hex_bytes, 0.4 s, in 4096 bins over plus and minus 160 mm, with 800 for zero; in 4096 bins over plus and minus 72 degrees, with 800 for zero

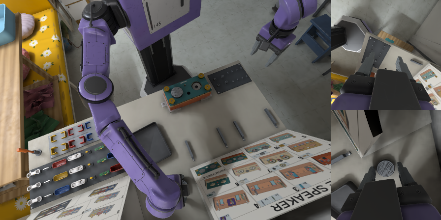R -15 664 -53, 21 98 2, 9 0 -100, 64. L 314 543 415, 0 100 0, 58 0 -81, 63. Base. Camera 685, -10 93 36, 99 11 0

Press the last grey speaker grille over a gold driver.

800801804800800800922800800800800800800548800800800
